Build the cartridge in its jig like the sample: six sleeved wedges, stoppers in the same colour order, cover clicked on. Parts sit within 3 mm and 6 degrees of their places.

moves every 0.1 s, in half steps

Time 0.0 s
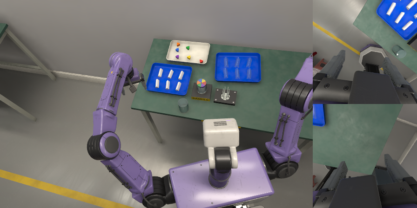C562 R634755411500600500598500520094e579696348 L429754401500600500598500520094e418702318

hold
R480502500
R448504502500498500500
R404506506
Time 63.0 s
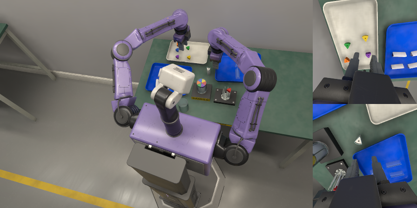C562 R533790449501600500541500591034e557711374 L488791484500600500445500416030e420725436

R657466461501500502500 L546588484500536500500
R659468460e587498433 L531574488500526500500
R659468460e582506436 L515552493500514500500
R659468460e575510440
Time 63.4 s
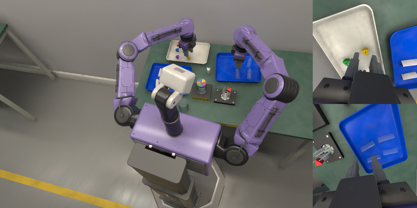C562 R560784442500600501541500591034e572710363 L493803483499600500433500425030e424732439

R646472463e561512448 L502510499
R622476468
R587482478
R547490489
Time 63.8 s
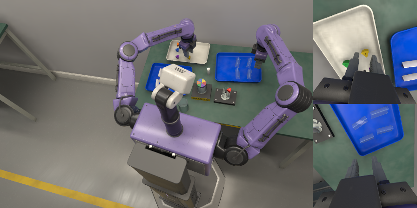C562 R580780437500600500541500591034e581711354 L494804482500600500433500426030e424733439

R519496495
hold
L500500500
hold
L500502500
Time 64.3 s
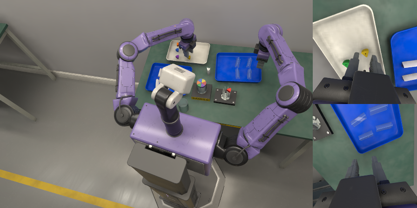C562 R581780437500600500541500591034e581712354 L494804482500600500433500425030e424733439

L500516500
L501530502500502500500
L500538500
L500536500
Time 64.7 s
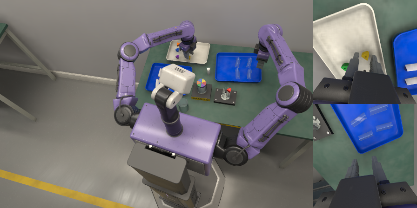C562 R581780437500600500541500591034e581712354 L494809483500600500433500426030e425734439

L500524500
L500512500
hold
hold
hold
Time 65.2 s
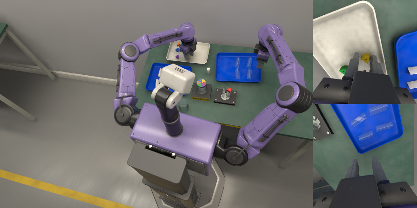C562 R581780437500600500541500591034e581712354 L494811483500600500433500426030e425735440

L500500500500500500480
hold
hold
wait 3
L500472500
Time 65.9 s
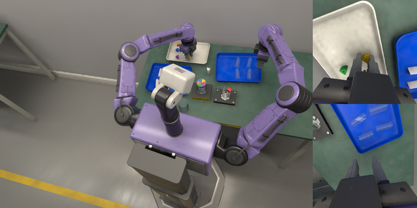C562 R581780437500600500541500591034e581712354 L494811483500600500433500426018e425735440

L504446495500502500500e495480494
L523424474498516504500e511472489
L544424448497534510500e535470486
L565436424495550514500e558474483
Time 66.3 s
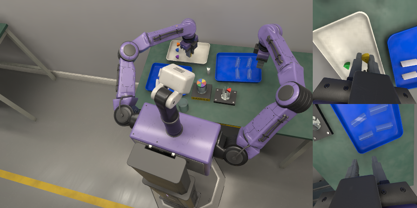C562 R581780437500600500541500591034e581712354 L497801479498600500427498432018e426731438

L577452413493558518500e572480479
L580462407492562519500e581490477
L579468409491562517500
L574476412489558516500
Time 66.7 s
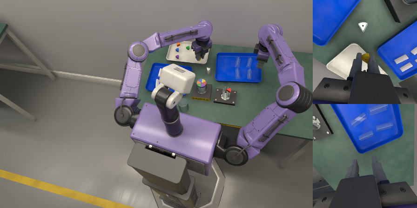C562 R581780437500600500541500591034e581712354 L510793464487599498409487461018e439729435

L567486420488552514500
L549508442490538510500
L530528464494524505500
L512530486
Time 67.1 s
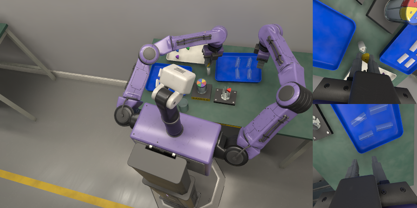C562 R581780437500600500541500591034e581712354 L519793453479598497403479486018e450730431

L504520495
hold
hold
hold
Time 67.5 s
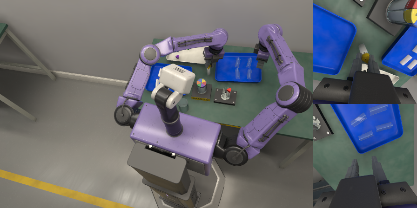C562 R581780437500600500541500591034e581712354 L520796452480598497403479488018e451731431

hold
L498506501500498503500
L498512501501496504500
L500514500
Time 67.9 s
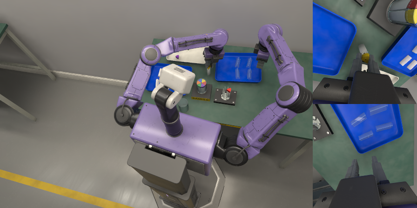C562 R581780437500600500541500591034e581712354 L519797453478598497403478486018e452732431

L503510500
L503506500502500493500
L503506500502500483500
L500508500504500472500e437498526
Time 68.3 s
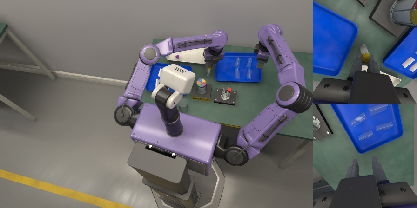C562 R581780437500600500541500591034e581712354 L520798453483599498403483486018e450732432

L497508500505500464500e422502533
L497516500504500472500
L500522500
L500524500
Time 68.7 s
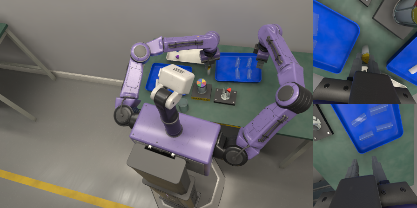C562 R580780437500600500541500591034e581712354 L520799453498600500401498485018e440732436

hold
hold
L500518500
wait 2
L502486499500498500500
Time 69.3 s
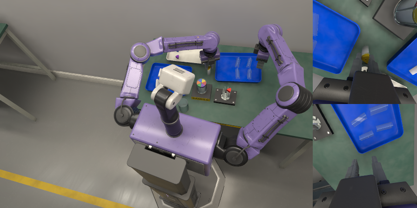C562 R581780436500600500541500591034e581712354 L520799453498600500401498485018e440732436

L505452494500492500500
L514418476500468500500
L524396456500442500500
L533402434500418500500e529430450
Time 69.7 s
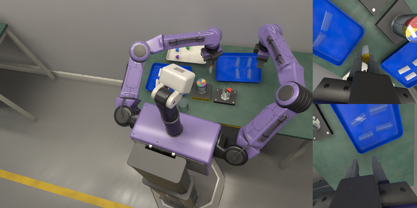C562 R581780437500600500541500591034e581712354 L522789450498600500404498470018e441725432

L540416424500404500500e534432443
L543434418500396500500e538436438
L545446417500392500500e540440431
L545458414500388500500e542446427
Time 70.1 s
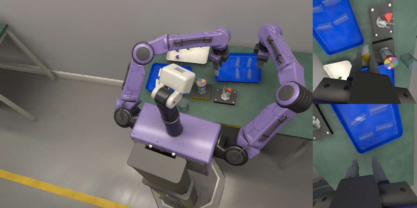C562 R581780437500600500541500591034e581711354 L530775434499600499443499418018e447713422

L547468413500386500500e542454424
L545480414500388500500
L541490420500396500500
L533506434499414498500
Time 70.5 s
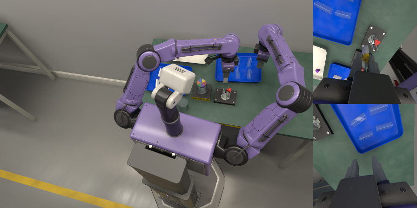C562 R581780437500600500541500591034e581711354 L537772420499600499504499400018e455706409

L524516453499438498500
L513516475499464498500
hold
hold
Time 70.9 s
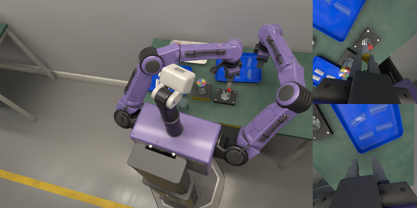C562 R581780437500600500541500591034e581711354 L539774416500600498525498403018e458705403

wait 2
L499506498503498500500
L499512498503494500500
L499518498
L500518500
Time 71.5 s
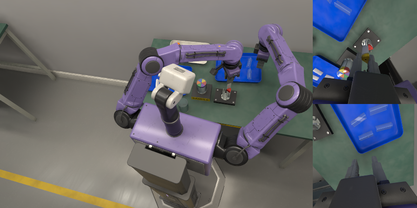C562 R581780437500600500541500591034e581711354 L539775415500600499527499404018e458705402

hold
hold
L500502500
hold
hold
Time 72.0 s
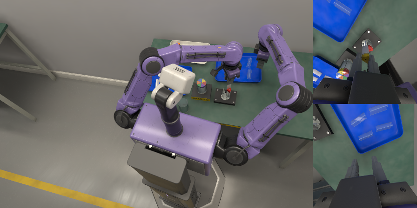C562 R581780437500600500541500591034e581711354 L540777415500600499528499404018e459705403

hold
L499516498
L499534498
L499554498
L500562500e510516513
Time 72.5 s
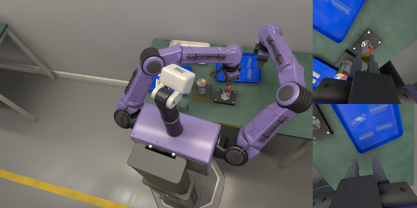C562 R581780437500600500541500591034e581711354 L539782415500600499528499404018e459706403

L500558500e506520521
L500548500e502522529
L500528500e499516521
Le499508511
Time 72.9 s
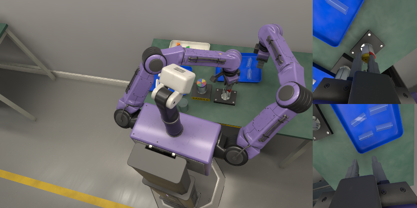C562 R581780437500600500541500591034e581712354 L539790415500600499528499404018e460709407

hold
hold
hold
hold
R498500501500500500496 L500500500500500500516
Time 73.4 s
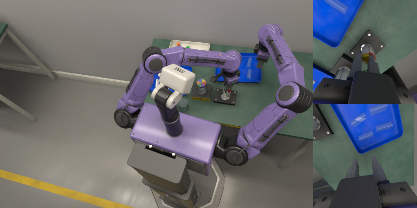C562 R581780437500600500541500591034e581712354 L539791415500600499528499404018e460709407

hold
hold
hold
R498502501500494500500 L497492502
R491508505500478500500 L489474511499494496500
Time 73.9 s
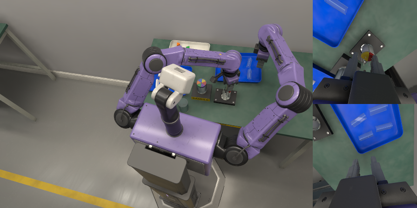C562 R581780437500600500540500592030e581712354 L539791415500600499528499404034e460709407

R480518510500454500500 L474458525496486488500
R468530517500426500500 L449456552488472479500
R460540523500406500500 L426464575481460469500
R455546527500394500500e515544532 L413472590477452464500e354482560
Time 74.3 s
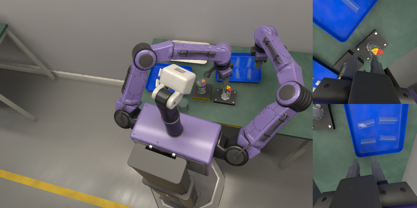C562 R576784439500600500505500600030e583715357 L533784422511599495540491409034e448704411

R454546528500390500500e514546535 L407476595473450462500
R452546527500388500500e510548535 L407476595469450463500
R452546527500388500500e505546536 L407474595466450466500
R452548527500388500500e503548536 L407474595463452468500
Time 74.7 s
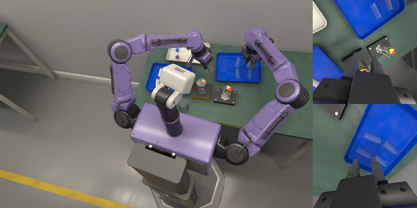C562 R568793444500600499443500582030e584723363 L517780439535592485560466427034e421706421

R452548527500390500500e501550537 L407474595461454469500
R454550526500390500500 L407474595457456470500
R458550525501398502500 L410474590458460472500
R466552519501418502500 L422476578462466477500
